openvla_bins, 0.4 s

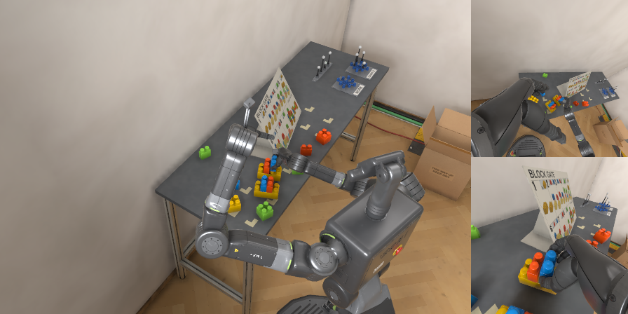R 179 25 1976, -47 45 76, 21 -77 60, 50, tips 14 15 124, 21 80 125, 4 81 125, -13 74 121, -28 76 109. L 63 -73 1324, 63 3 78, 76 21 -62, 96, tips 15 12 123, 21 -106 124, 4 -106 125, -13 -107 122, -28 -104 102. Base. Camera 1540, 0 -69 -72

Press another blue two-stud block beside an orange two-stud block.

129 128 128 128 128 128 94 128 128 128 128 128 128 128 128 128 128 128 128 128 128 128 128 128 128 128 128 128 255 128 128 128 128 128 128 128 128 128 128 128 128 128 128 128 128 128 128
